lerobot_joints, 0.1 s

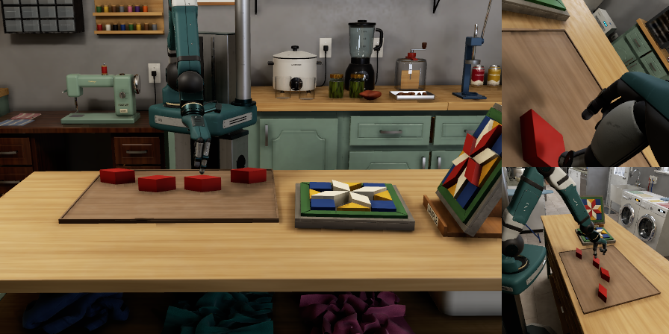R joints -42 22 127 -7 -9, 420 332 84, 7 -6 -100, 66 75 0, 32, tips 15 14 125, 15 79 126, 7 43 74. Torso joints 653. Base. Camera 1630 1239 506, -82 -50 -27, -52 85 -1
{"j1.pos": -41.6, "j2.pos": 21.9, "j3.pos": 127.1, "j4.pos": -6.5, "j5.pos": -8.6, "grip.pos": 33, "thumb_x.pos": 15.3, "thumb_y.pos": 14.4, "thumb_z.pos": 124.6, "index_x.pos": 14.9, "index_y.pos": 79.3, "index_z.pos": 125.5, "middle_x.pos": 6.6, "middle_y.pos": 43.2, "middle_z.pos": 73.8, "t1.pos": 652.6, "forward.pos": 0.0, "left.pos": 0.0, "turn_left.pos": 0.0}

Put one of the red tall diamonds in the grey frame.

{"j1.pos": -41.3, "j2.pos": 21.9, "j3.pos": 126.9, "j4.pos": -6.3, "j5.pos": -8.9, "grip.pos": 33, "thumb_x.pos": 15.3, "thumb_y.pos": 14.5, "thumb_z.pos": 124.6, "index_x.pos": 15.0, "index_y.pos": 79.8, "index_z.pos": 125.5, "middle_x.pos": 6.6, "middle_y.pos": 43.3, "middle_z.pos": 73.1, "t1.pos": 652.6, "forward.pos": 0.1, "left.pos": 0.0, "turn_left.pos": 0.0}
